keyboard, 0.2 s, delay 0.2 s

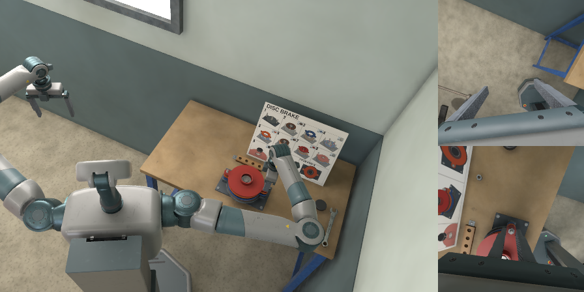R 333 1330 780, -1 100 -1, -28 -1 -96, 27. L -628 1172 1010, 0 100 0, 100 0 9, 128. Base. Camera 1442, 7 80 60, 100 -8 0

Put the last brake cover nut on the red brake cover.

R> d21 r3 w10 q14 z3
